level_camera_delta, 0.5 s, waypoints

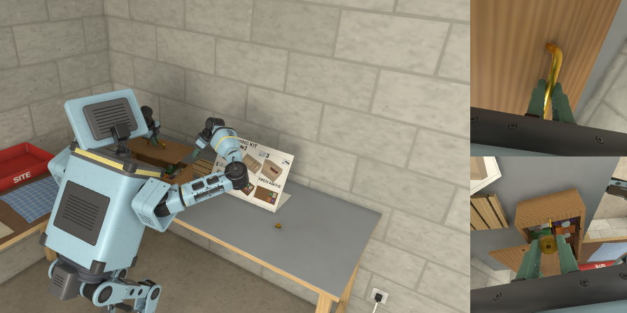R -147 897 1657, -45 87 19, -38 1 -93, 25. L -389 945 1863, 16 92 36, 38 -39 84, 12. Base. Camera 1137, 3 48 88, 100 -6 0

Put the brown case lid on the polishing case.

R500500500500500500475 L497499411500496500488 B500500500
